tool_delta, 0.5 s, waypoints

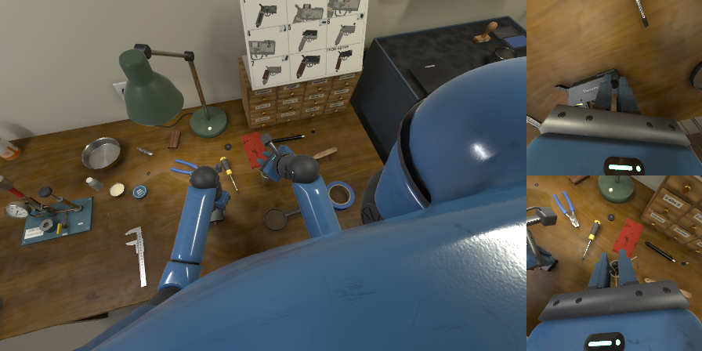R 3 667 401, -41 72 57, 60 -25 76, 19. L -159 819 293, 0 100 0, 94 0 -34, 15. Base. Head -29 63. Camera 872, 0 89 46, 100 0 0

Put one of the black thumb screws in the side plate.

R500500500 L500500505500500500495 B500500500 E500500
